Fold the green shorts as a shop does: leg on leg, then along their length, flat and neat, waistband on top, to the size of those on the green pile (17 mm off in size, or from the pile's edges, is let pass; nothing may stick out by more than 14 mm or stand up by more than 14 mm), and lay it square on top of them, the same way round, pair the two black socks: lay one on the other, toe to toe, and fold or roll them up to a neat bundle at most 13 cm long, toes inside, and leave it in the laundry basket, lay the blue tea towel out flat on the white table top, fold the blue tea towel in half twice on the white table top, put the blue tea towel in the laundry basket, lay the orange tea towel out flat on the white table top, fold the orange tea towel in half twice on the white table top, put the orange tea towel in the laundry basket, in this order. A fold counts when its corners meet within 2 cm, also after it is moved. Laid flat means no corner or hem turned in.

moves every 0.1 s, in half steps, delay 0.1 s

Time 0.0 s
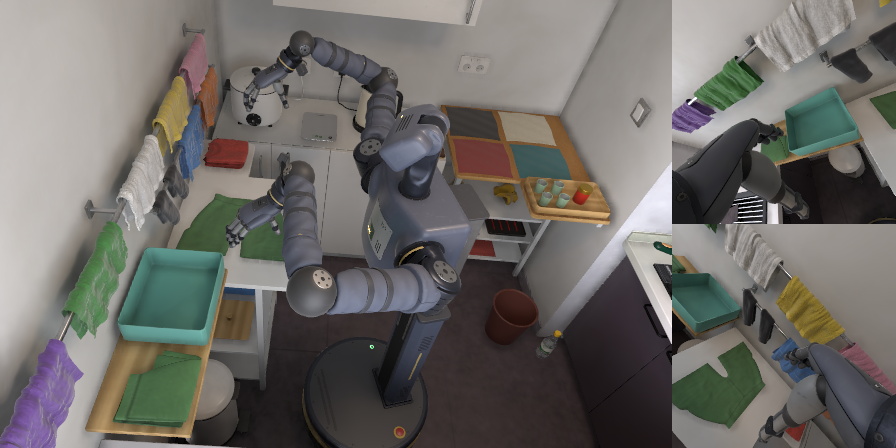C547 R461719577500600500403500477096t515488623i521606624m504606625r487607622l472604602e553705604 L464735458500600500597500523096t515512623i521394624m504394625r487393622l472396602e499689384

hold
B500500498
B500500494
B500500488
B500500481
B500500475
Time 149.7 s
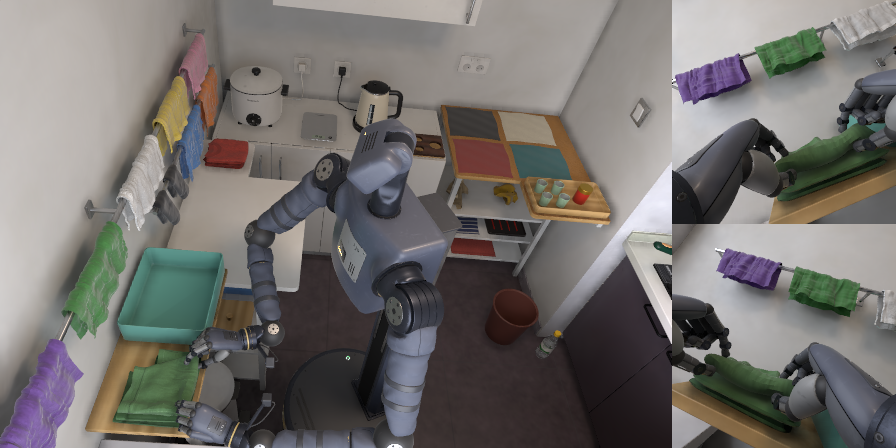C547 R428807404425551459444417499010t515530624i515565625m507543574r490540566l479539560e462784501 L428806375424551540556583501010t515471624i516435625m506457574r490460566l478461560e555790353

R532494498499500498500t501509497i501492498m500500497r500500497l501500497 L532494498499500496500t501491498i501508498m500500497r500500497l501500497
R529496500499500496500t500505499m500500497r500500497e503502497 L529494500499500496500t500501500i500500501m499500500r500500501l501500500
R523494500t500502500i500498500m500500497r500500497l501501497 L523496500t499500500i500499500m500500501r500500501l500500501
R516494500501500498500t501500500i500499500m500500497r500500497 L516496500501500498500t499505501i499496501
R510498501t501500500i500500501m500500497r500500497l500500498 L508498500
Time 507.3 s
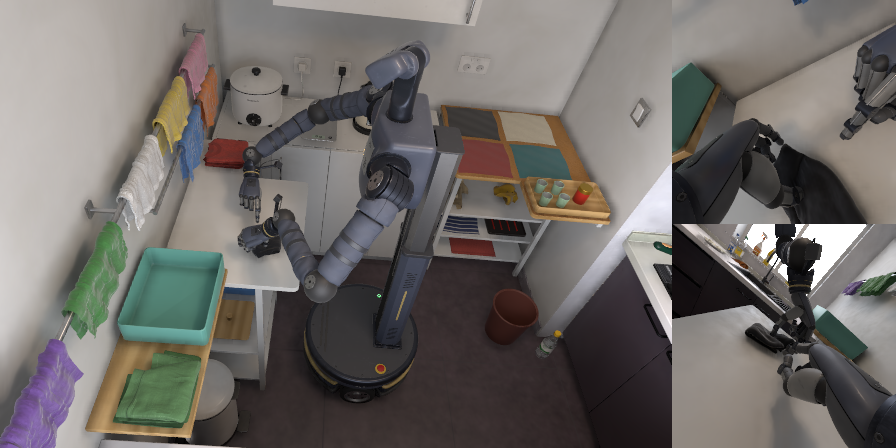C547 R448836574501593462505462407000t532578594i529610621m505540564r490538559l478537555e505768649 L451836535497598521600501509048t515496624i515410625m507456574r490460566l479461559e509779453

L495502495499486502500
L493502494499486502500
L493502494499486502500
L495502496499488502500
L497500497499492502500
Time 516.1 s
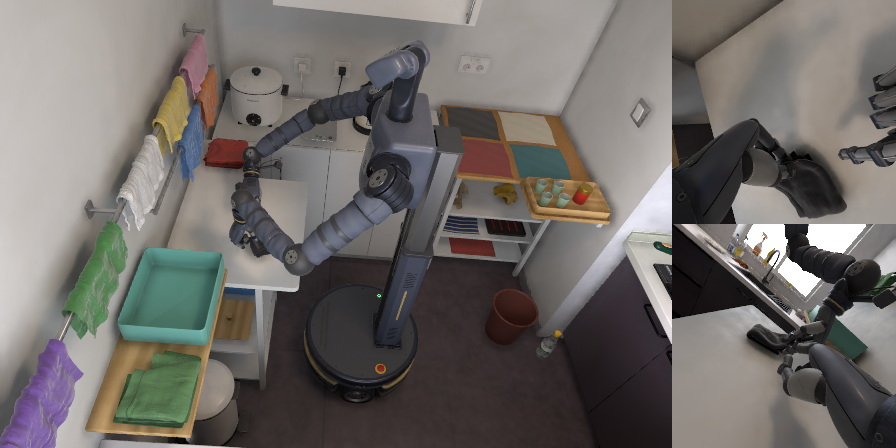C547 R448836574502593462505462407000t532578594i529610621m505540564r490538559l478537555e505768649 L450834538556582513580443518000t515464626i516447626m507456574r490460566l479461560e493776472

Lt503466484i505531484m500500497
Lt502465484i503531483m500500497r500500497l501499497
Lm500500497r500500497
Lm500500497l500500498
Li506532483m500500497r500500497l500500498
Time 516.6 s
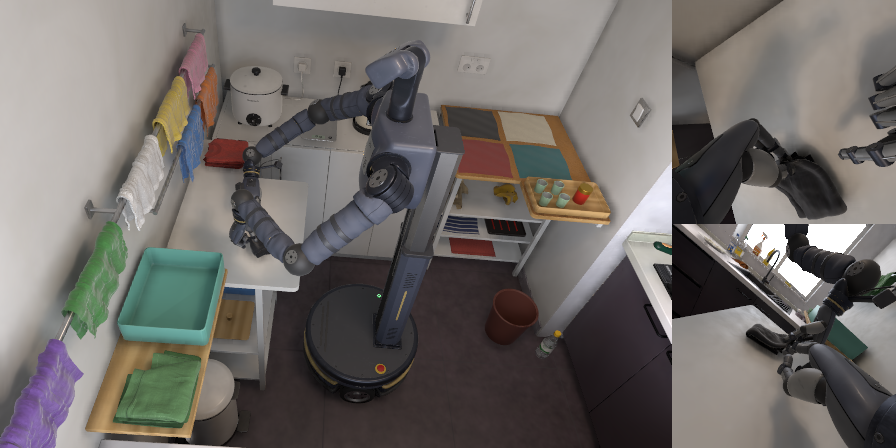C547 R448836574502593462505462407000t532578594i529610621m505540564r490538559l478537555e505768649 L450834538556582513580443518000t515463626i517447626m507456569r490460561l479460555e493776472

L502498501m500500497l500500498
L502494501m500500497r500499497l500499498
L504488499499500502500m500500497l500499498
L506484500499502502500
L510482501499502502500m500499498r499499499l500499499
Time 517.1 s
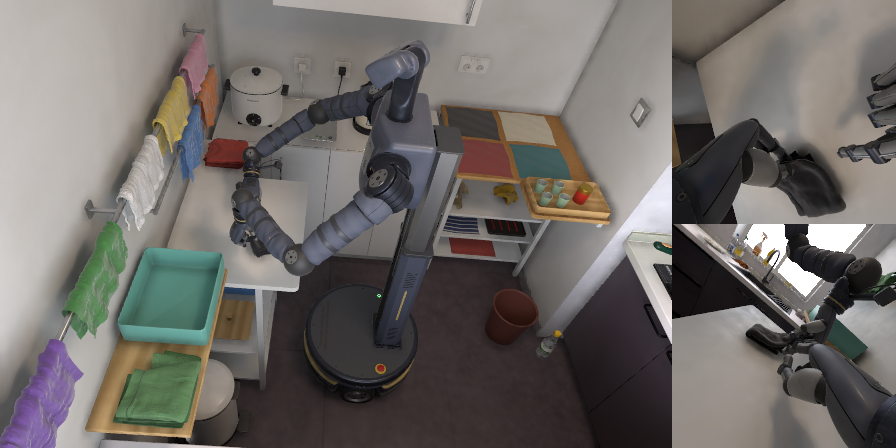C547 R448836574502593462505462407000t532578594i529610621m505540564r490538559l478537555e505768649 L451833538555582513580443518000t515463626i516447626m507456565r490459558l479459552e493776472

L512480501499502502500
L512482501499502502500r500499499
L512484501499504502500r500499499
L512484501499504504500
L515484500498504506500r500499499
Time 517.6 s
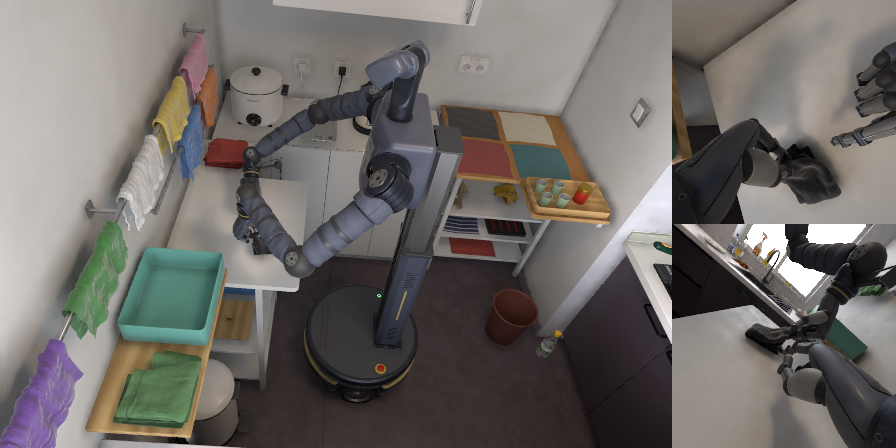C547 R448836574502593462505462407000t532578594i529610621m505540564r490538559l478537555e505768649 L453828538554583511582445516000t515463626i516447626m507455563r490458556l478458551e494775470

L516484500498502508500
L516486502498502508500
L518486503498504506500
L518488501500504506500
L518488501500504508500
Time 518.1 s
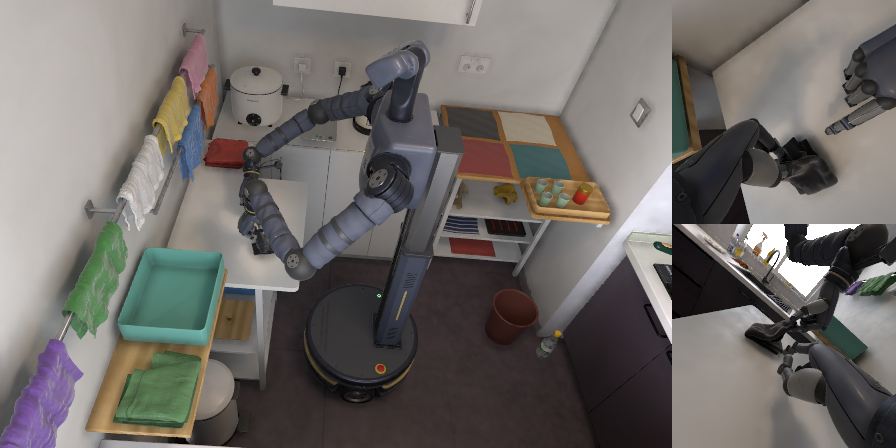C547 R448836574502593462505462407000t532578594i529610621m505540564r490538559l478537555e505768649 L457824539549587508586450515000t515463626i516447626m507455563r490457556l478458551e495775467

L520490501
L516492502498502506500e498496493
L512494501
L506496500499502502500
L504498501
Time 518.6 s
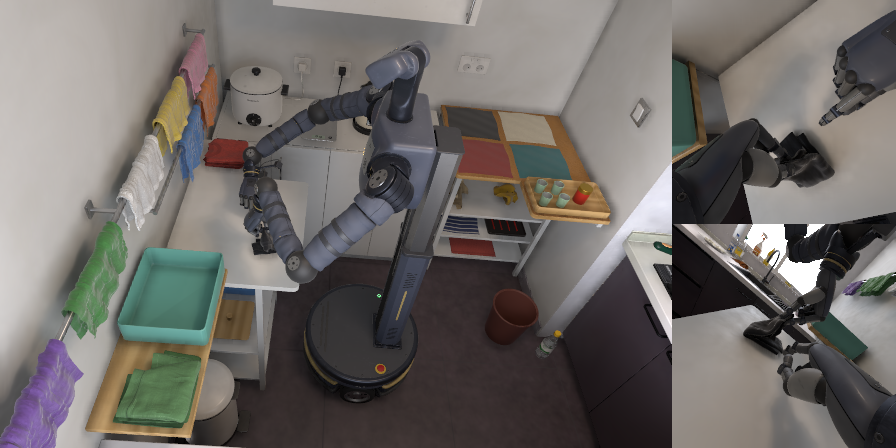C547 R448836574502593462505462407000t532578594i529610621m505540564r490538559l478537555e505768649 L462822539544590506589456513000t515463626i516447626m507455563r490457556l478458551e495775465

hold
hold
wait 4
R502500494
R501500488
R501502480
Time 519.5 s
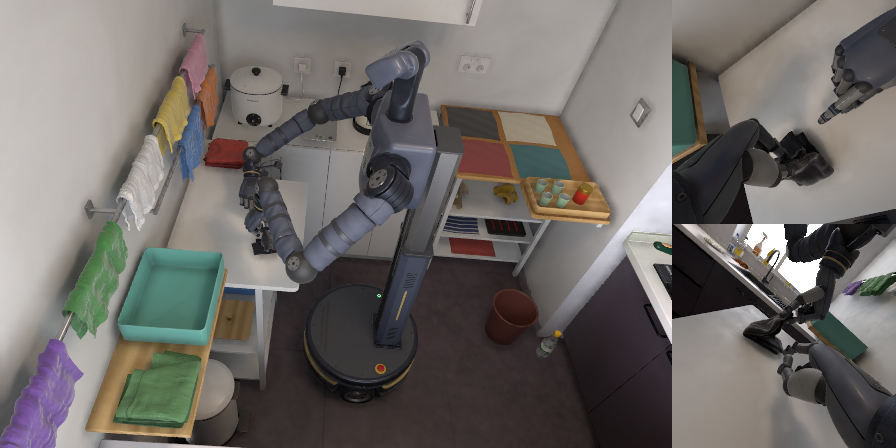C547 R448836573501593462505462407000t532578594i529610621m505540564r490538559l478537555e505768649 L462822539544590506589456512000t515463626i516447626m507455563r490457556l478458551e495775465

R503504474
R504506470501500498500
R502506469
R500506471
R502508471
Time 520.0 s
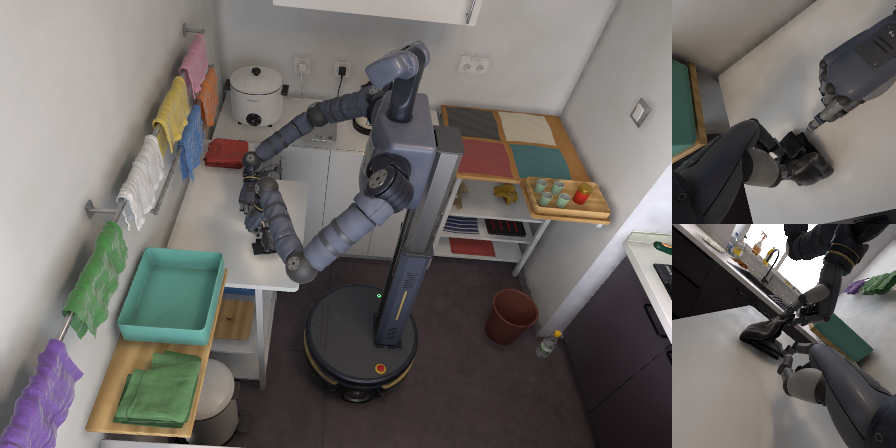C547 R449837567502593463505463407000t532578594i529610621m505540564r490538559l478537555e503769645 L462822539544590506589456512000t515463625i516447626m507455563r490457556l478458551e495775465

R500510471
R500510469
R500510471
R499514475
R498518483
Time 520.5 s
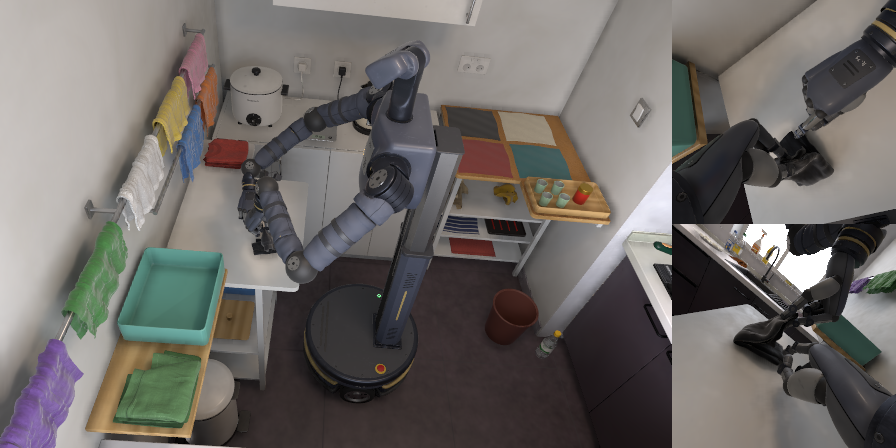C547 R449840559502593463505463407000t532578594i529610621m505540564r490538559l478537555e501771640 L462822539544590506589456512000t515463625i516447626m507455563r490457556l478458551e495775465

R500522492
R501520498
R500518500
hold
hold
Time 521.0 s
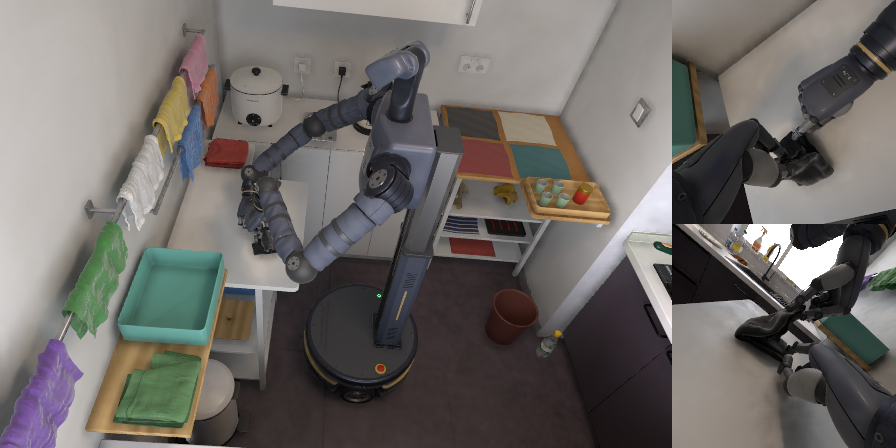C547 R449845556502593463505463407000t532578594i529610621m505540564r490538559l478537555e501774635 L462822539544590506589456512000t515463625i516447626m507455563r490457556l478458551e495775465

hold
hold
R500502500
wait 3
R502502501
hold
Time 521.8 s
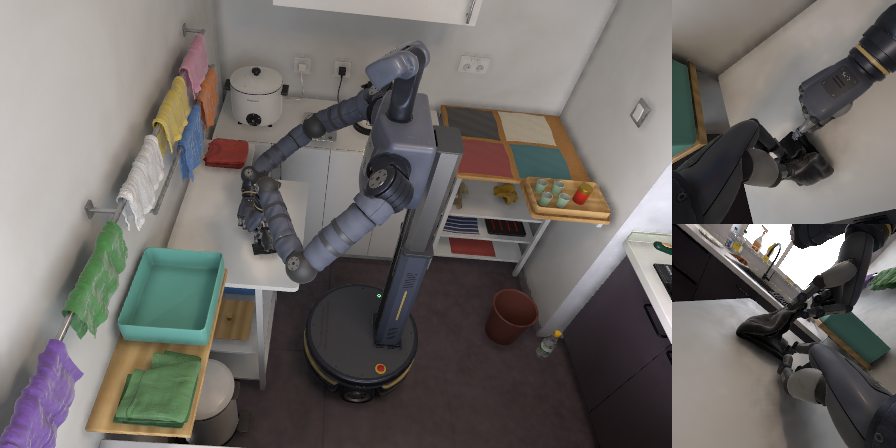C547 R449846556502593463505463407000t532578594i529610621m505540564r490538559l478537555e501774635 L462822539544590506589456512000t515463625i516447626m507455563r490457556l478458551e495775465

hold
hold
hold
L504498501499500504500
L510498501500502506500
L515498500499504510500
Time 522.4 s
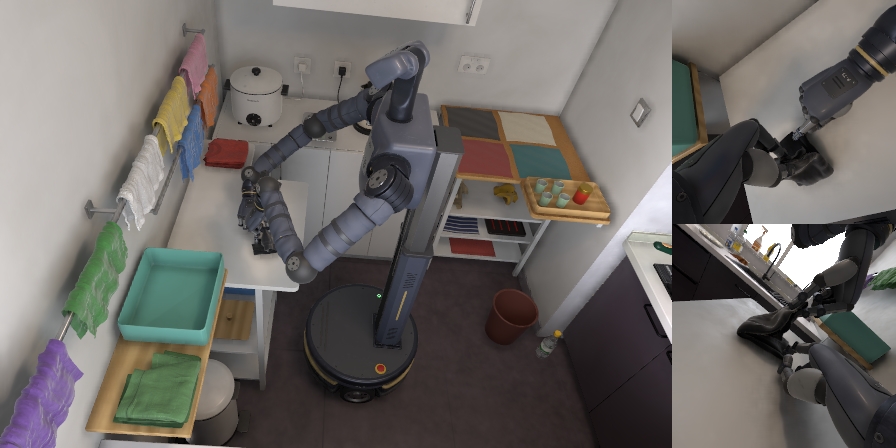C547 R449846556502593463505463407000t532578594i529610621m505540564r490538559l478537555e501775635 L462821539542590506589457512000t515463625i516447626m507455563r490457556l478458551e495775465

R500500500 L518496501499504512500
L520496503498504514500
L522498504498504514500
L522500502498504514500
L522498502498506514500
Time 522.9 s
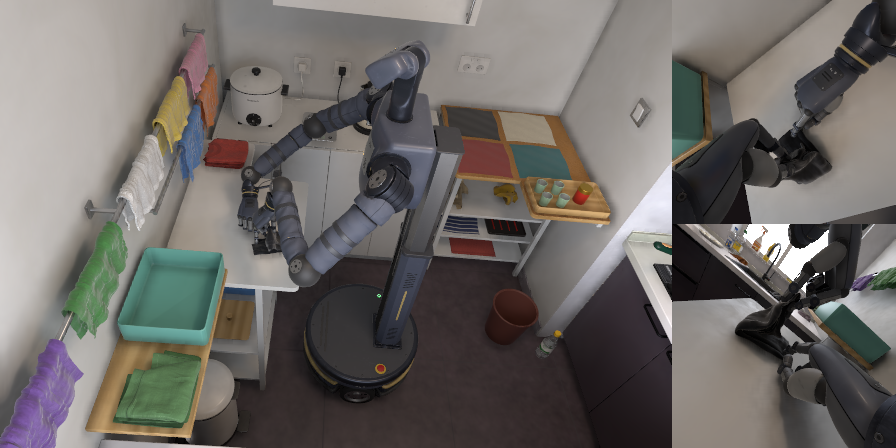C547 R449846556502593463505463407000t532578594i529610621m505540564r490538559l478537555e501775635 L467821540532595503594468509000t515463625i516447626m507455563r490457556l478458551e498776463

L524500503499506512500
Ri499499500 L524500503501504513500
L524502503501504513500
L524504503499506512500
L522506502499506512500
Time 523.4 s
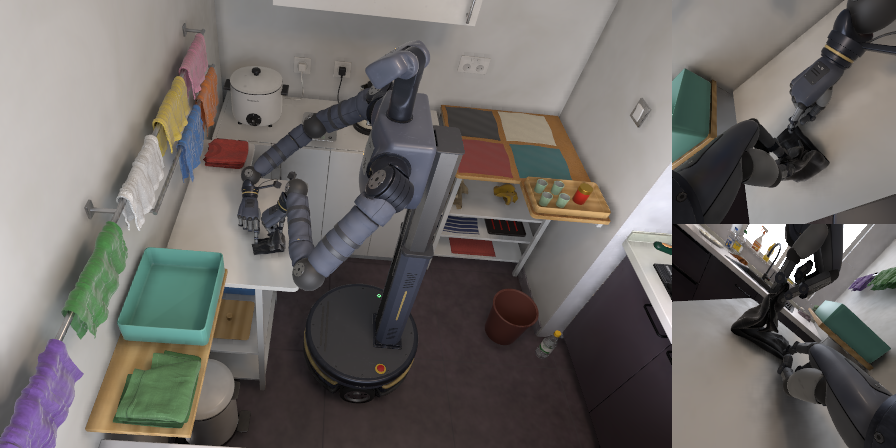C547 R449846556502593463505463407000t532578594i529610621m505540564r490538559l478537555e501775635 L472821540521598502598479506000t515462625i516447626m507455563r490457556l478458551e500778461

L516504502499504510500
Ri500500501 L502504501501500496500
L490502499501496482500
L478504498501494475500
L471504498501494473500e481488509
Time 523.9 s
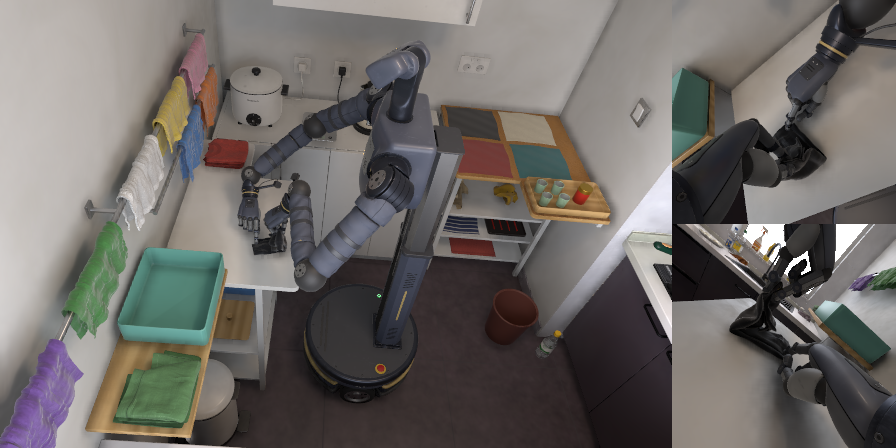C547 R449846556502593463505463407000t532578594i528610622m505540564r490538559l478537555e501775635 L474822540524597501597476505000t515462625i516447626m507455563r490457556l478458551e502779461

L473504499500494477500
Ri500499499 L478504498501494482500
L480506497502494486500
L480508497502494486500
Ri501500500 L482508497502494486500
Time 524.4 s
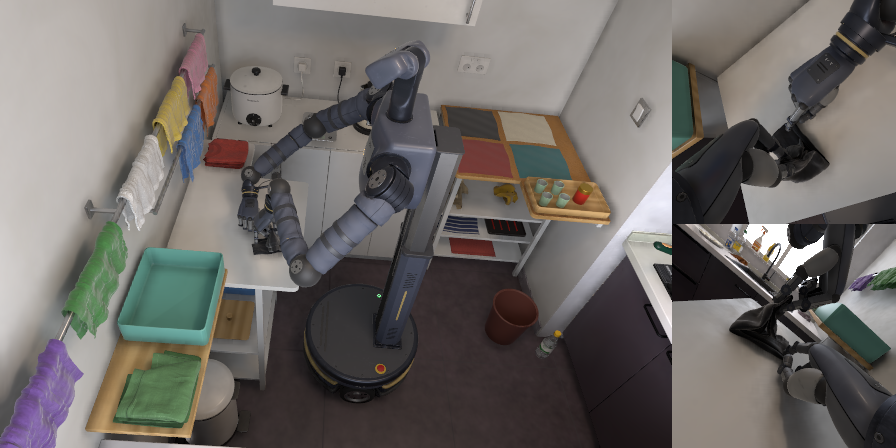C547 R449846556502593463505463407000t532578594i528609621m505540564r490538559l478537555e501775635 L468824540541591504591459510000t515463625i516447626m507455563r490457556l478458551e498777463

L484508498501496488500
Ri500500501 L486508498501496490500
L490506499502498494500
L496504499501498496500
L498502499
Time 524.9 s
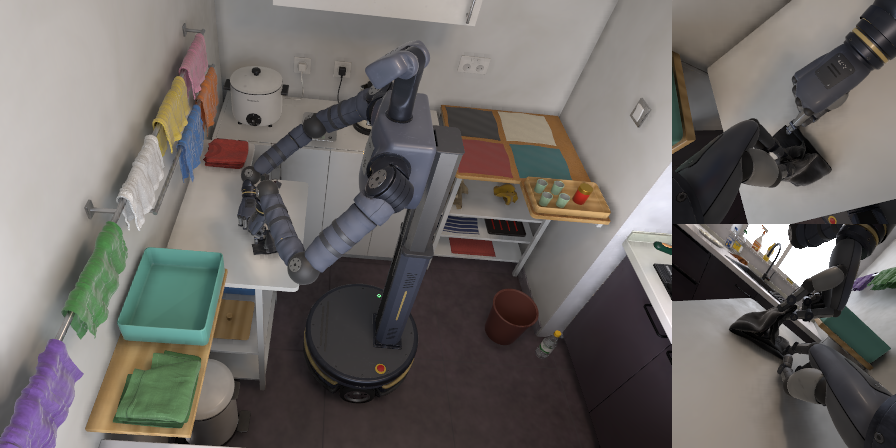C547 R449846556502593463505463407000t532578594i529610621m505540564r490538559l478537555e501775635 L465825540549587507586451512000t515463625i516447626m507455563r490457556l478458551e497777465

L500500500
hold
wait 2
L504496501499502504500
L508490500500504508500
L512484501499504512500
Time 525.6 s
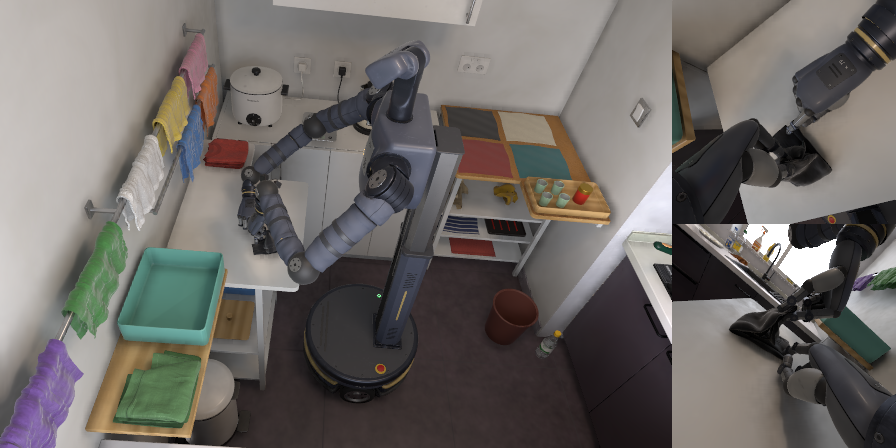C547 R449846556502593463505463407000t532578594i529610622m505540564r490538559l478537555e501775635 L465825540549587507586451512000t515463625i516447626m507455563r490457556l478458551e497777465

Ri500499500 L518482503498506514500
L520482503498508516500
L522484502500508516500
L522488502500508516500
L524492503499508518500
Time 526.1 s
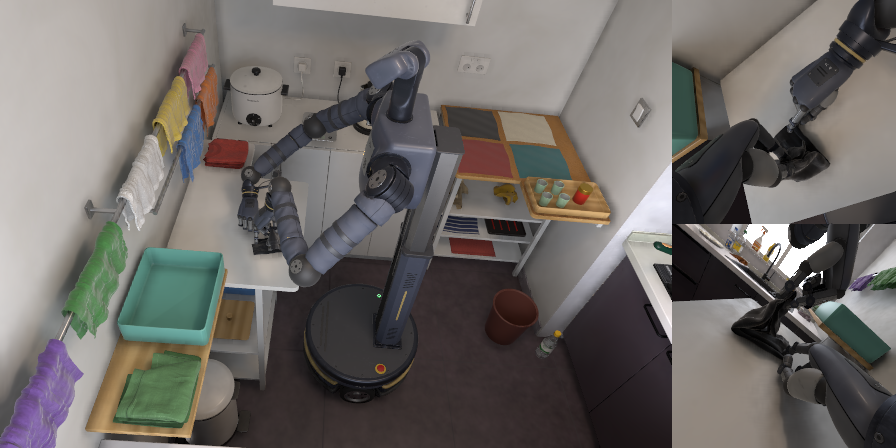C547 R449846556502593463505462407000t532578594i529610621m505540564r490538559l478537555e501775635 L469821540537593503593463507000t515463625i516447626m507455563r490457556l478458551e498777463

L526496505499510520500
L526498503500510523500
L528500504500510523500e510502486
L528500504502510523500
L528500504501512525500
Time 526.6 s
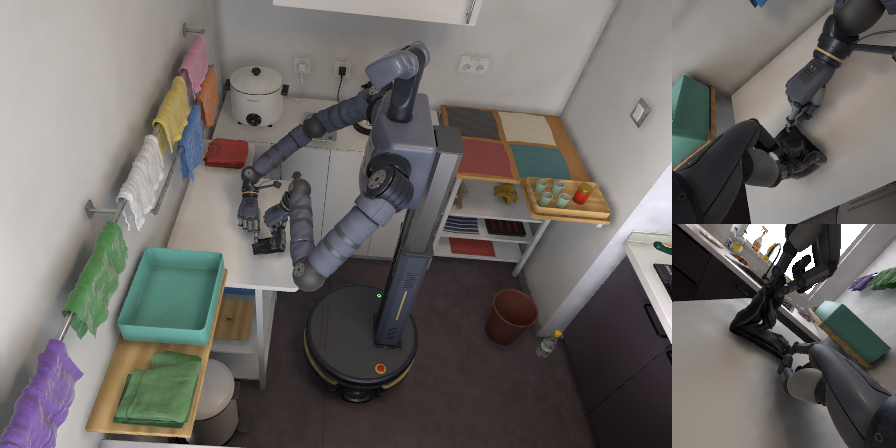C547 R449846556502593463505463407000t532578594i529610621m505540564r490538559l478537555e501775635 L475820541518598500598482499000t515462625i516447626m507455563r490457556l478458551e501778460

L530500504501510525500
L530500504502510523500
L528502504502510523500
Ri500500499 L526504503501510525500
L524506503503510526500
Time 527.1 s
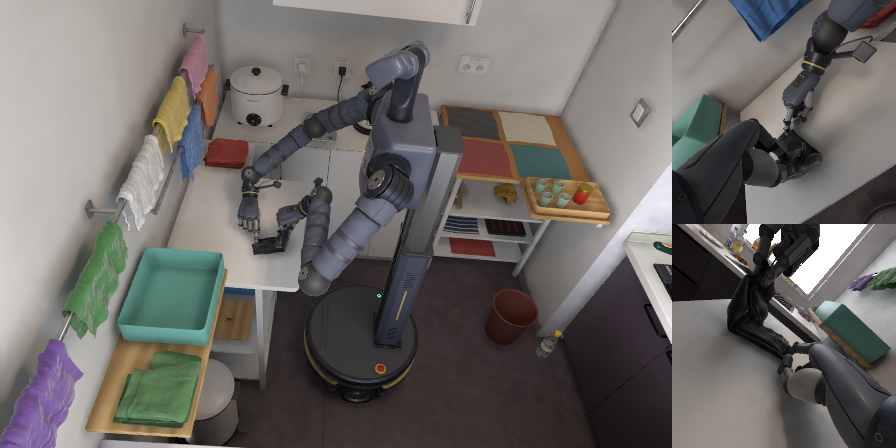C547 R449846556502593463505462407000t532578594i529610621m505540564r490538559l478537555e501774635 L482820542495600501599505489000t515462625i516447626m507455563r490457556l478458551e505780458

L524512503505510526500e517506490
Ri500500501 L526514503505508526500
L524518503505508526500
L524518503505510526500
L522518502505510526500
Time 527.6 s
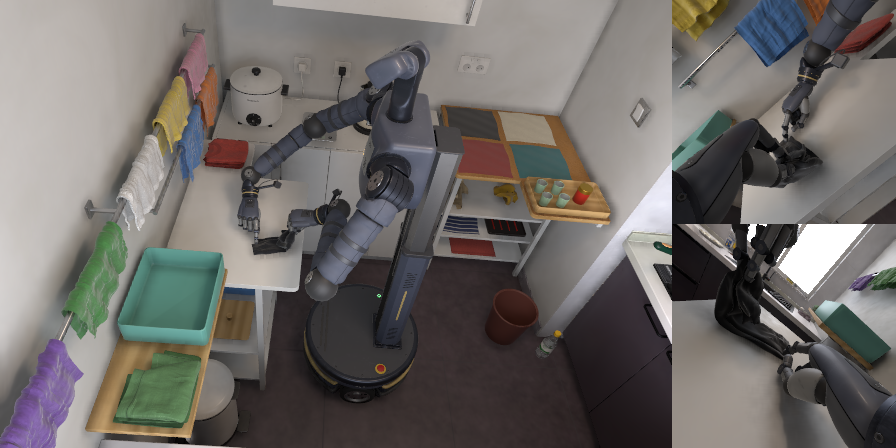C547 R449846556502593463505463407000t532578594i529610621m505540564r490538559l478537555e501775635 L488823543472596506594529482000t515462625i516447626m507455563r490457556l478458551e511783455

L522518502505508526500
L520518501506508524500e515508498
L520518501506508522500e513506499
L518520501507506521500e515508500
L518520501507506521500e514508502
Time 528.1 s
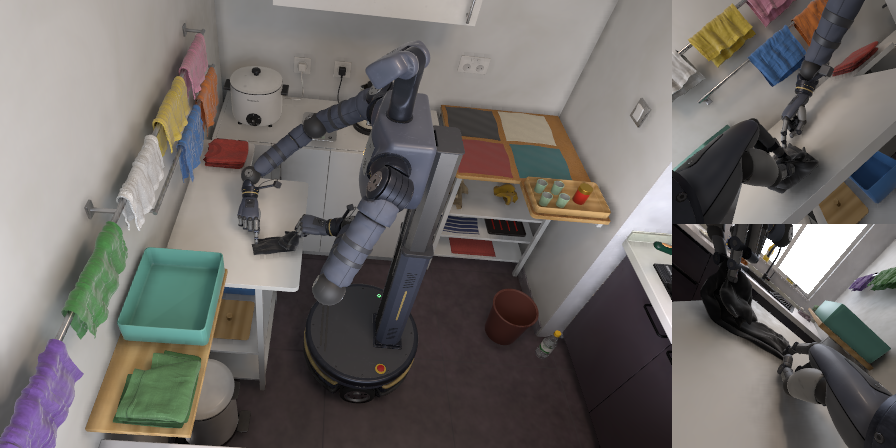C547 R449846556502593463505463407000t532578594i529610621m505540564r490538559l478537555e501775635 L492828544451586513583551476000t515462625i516447626m507455563r490457556l478458551e516785454

L514514502506506516500
L508510502503504511500
L504506501
L502502501501500502500
hold
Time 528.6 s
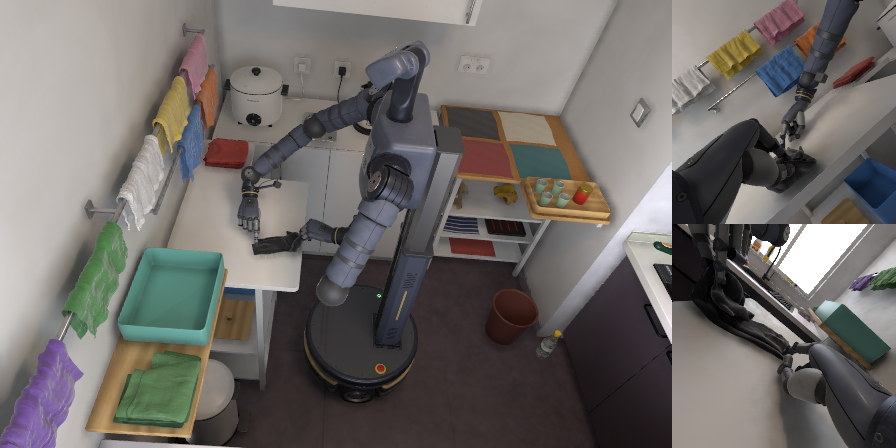C547 R449846556502593463505463407000t532578594i529610621m505540564r490538559l478537555e501774635 L495831544441579519575562475000t515462625i516447626m507455563r490457556l478458551e518787455

hold
hold
hold
L502502501501502502500
L504506499502502507500
L506510500503504511500
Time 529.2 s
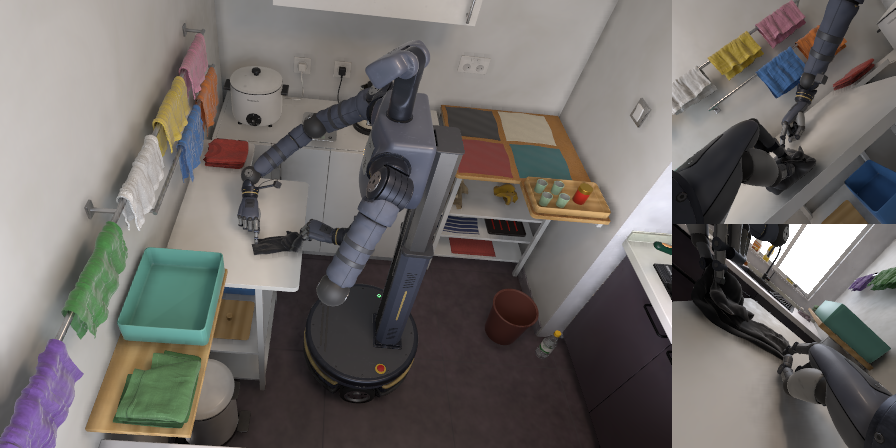C547 R449846556502593463505463407000t532578594i529610621m505540564r490538559l478537555e501774635 L496831544440578520574563476000t515462625i516447626m507455563r490457556l478458551e518787455

L510514501505504514500
L510516501505506514500
L513516499506506514500
L513516499506506516500
L510516501506506516500
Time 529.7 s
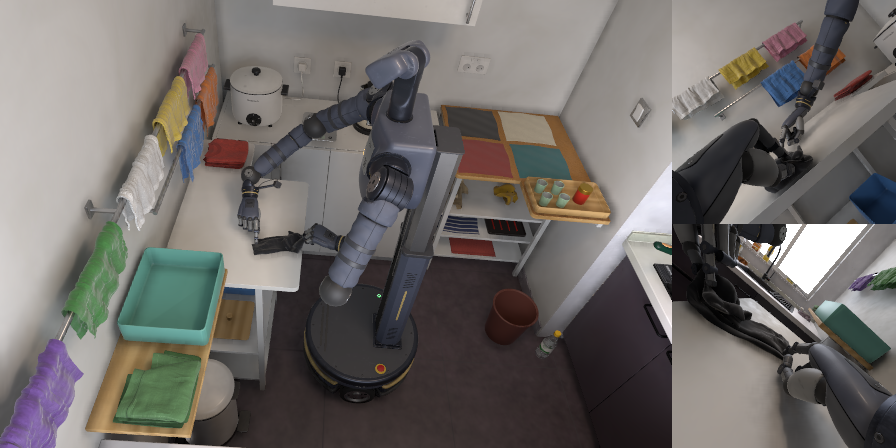C547 R449846556502593463505463407000t532578594i529610621m505540564r490538559l478537555e501774635 L498835545432569526564573476000t515462625i516447626m507455563r490457556l478458551e520788456

L508516500506504514500
L511516499506504514500
L511516499505504514500
L508514500505504512500
L506512502506502510500
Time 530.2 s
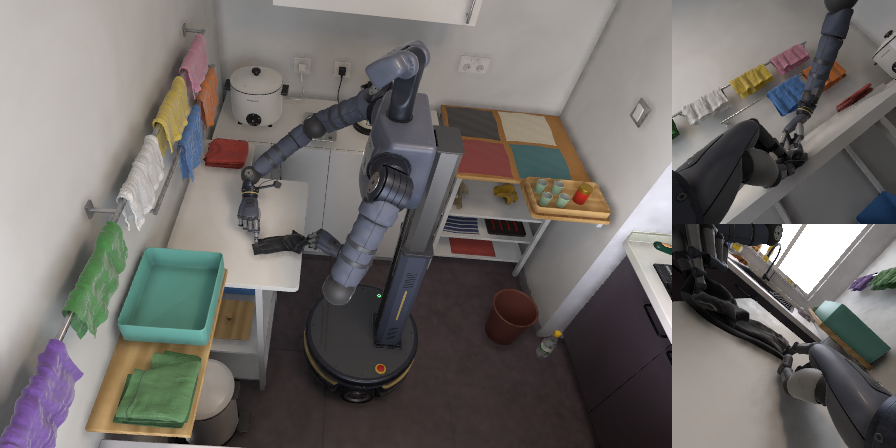C547 R449846556502593463505463407000t532578594i529610621m505540564r490538559l478537555e501774635 L500838545425557532552582477000t515462625i516447626m507455563r490457556l478458551e523791459

L504510501504502507500
Ri499499500
hold
hold
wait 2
Ri501500500 L500500500500496500500
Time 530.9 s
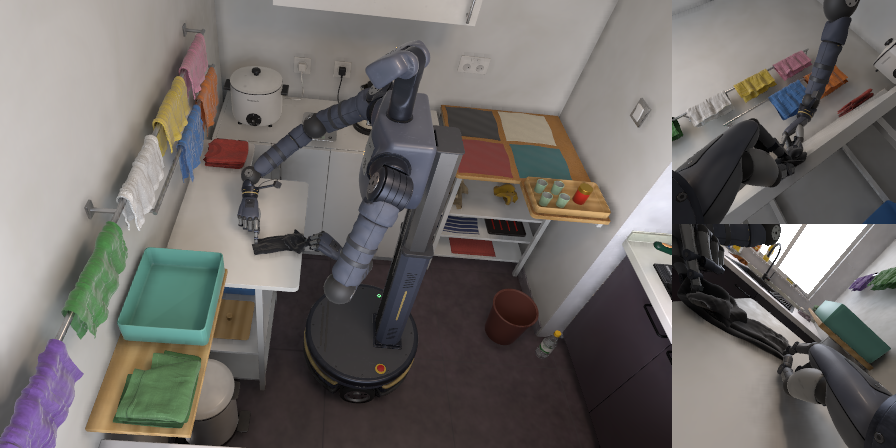C547 R449846556502593463505463407000t532578594i528609621m505540564r490538559l478537555e501774635 L501840545423553534549585478000t515462625i516447626m507455563r490457556l478458551e524792461

L500498500498490499500
L498498499499486498500
L498496499499482498500e510512517
L500496500499478498500
L499496502499478498500e531516517
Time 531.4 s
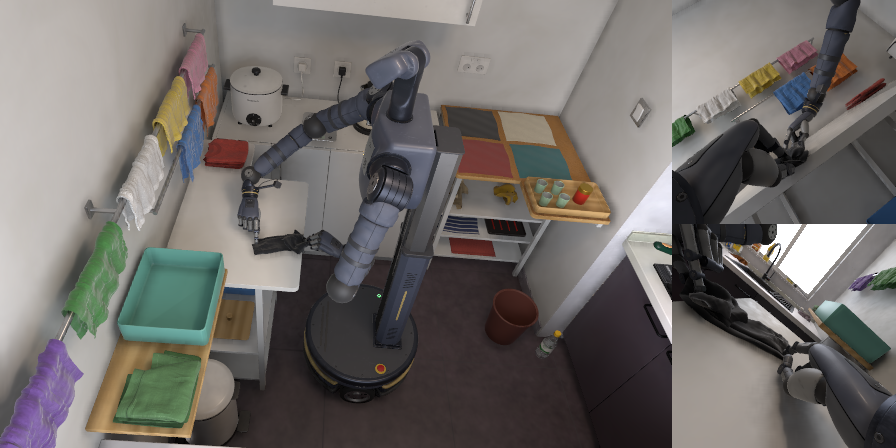C547 R449846556502593463505463407000t532578594i529610621m505540564r490538559l478537555e501775635 L501839545420555525552584483000t515462625i516447626m507455563r490457556l478458551e526794463

L498498501499478498500e542516512
L500498500499478496500e548518513
L502498501501476496500e550518516
L500498500501478496500e549516518
L499498502499478496500e549514518
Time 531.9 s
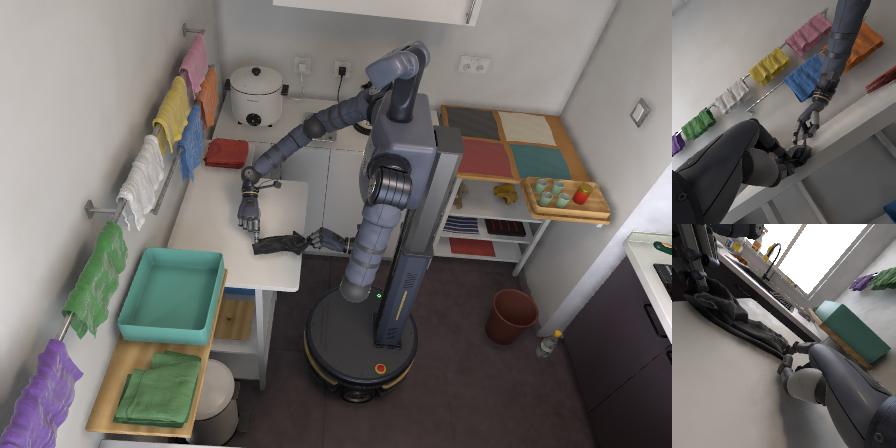C547 R449846556502593463505463407000t532578594i529610621m505540564r490538559l478537555e501775635 L500839544419558507557582495000t515462625i516447626m507455563r490457556l478458551e536798467

L499496502499478496500e550512522
L500498500499478496500e549510524
L500498500499480496500e545508525
L499500502501484496500e536506520
L499500502501488498500
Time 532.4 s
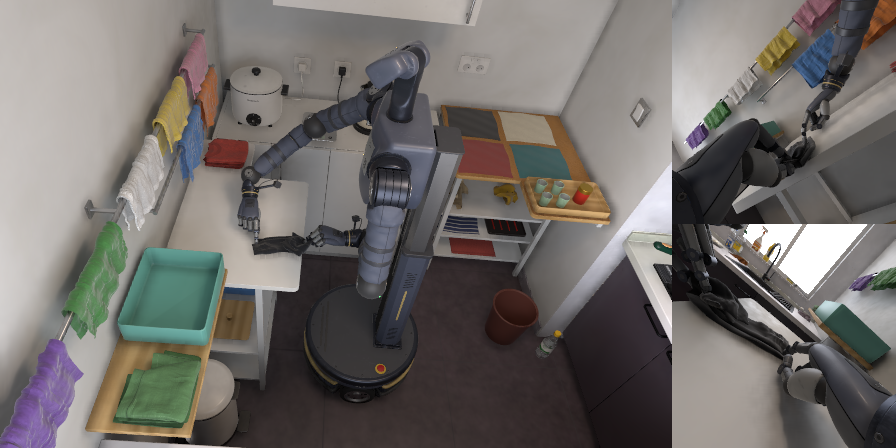C547 R449846556502593463505463407000t532578594i529610621m505540564r490538559l478537555e501774635 L500838544421561492561579506000t515462625i516447626m507455563r490457556l478458551e549801473

hold
hold
hold
hold
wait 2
L498494499502500494500
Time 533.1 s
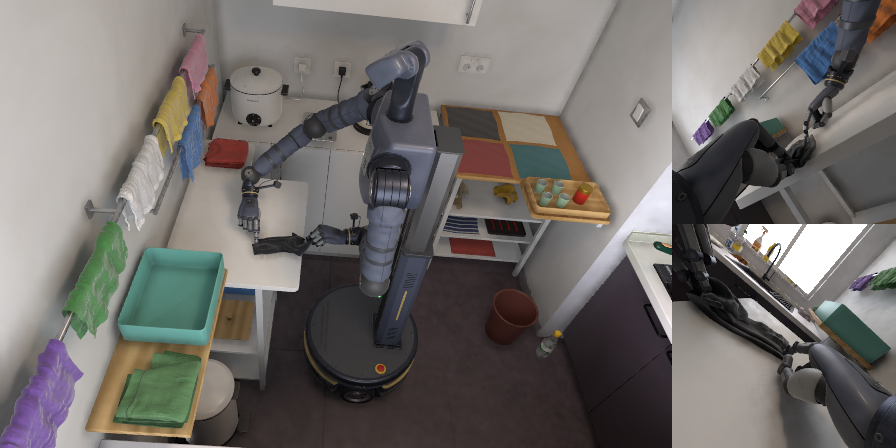C547 R449846556502593463505463407000t532578594i529610621m505540564r490538559l478537555e501774635 L500839544422562489561579508000t515462625i516447626m507455563r490457556l478458551e552802475

L496488499503500488500
Ri499500500 L496482499503500482500
L494480498504500478500
L492478498504500476500
L490476499503500474500
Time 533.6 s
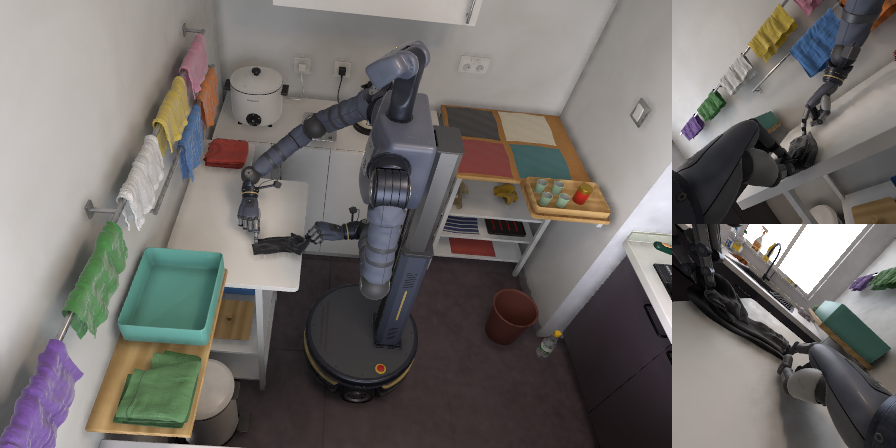C547 R449846556502593463505463407000t532578594i528610621m505540564r490538559l478537555e501774635 L499835544432572491572569510000t515462625i516447626m507455563r490457556l478458551e552801472

Ri501500500 L488476499503500474500
L486478498503500474500
L486478498503500474500
L484478498503502474500
L482478497503502474500
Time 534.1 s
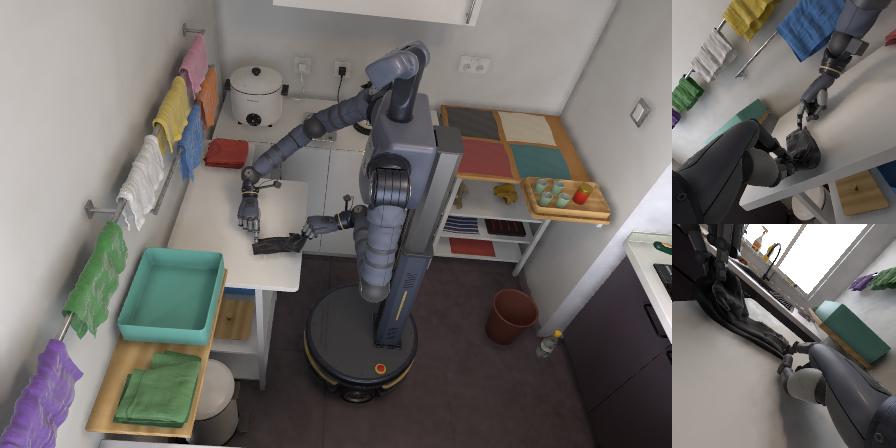C547 R449846556502593463505463407000t532578594i529610621m505540564r490538559l478537555e501774635 L497830543449586493585551512000t515462625i516447626m507455563r490457556l478458551e551800469

L482480497503500474500
L480482499503500474500
L480482499503502474500
L480484499504502472500
L478486498504500472500
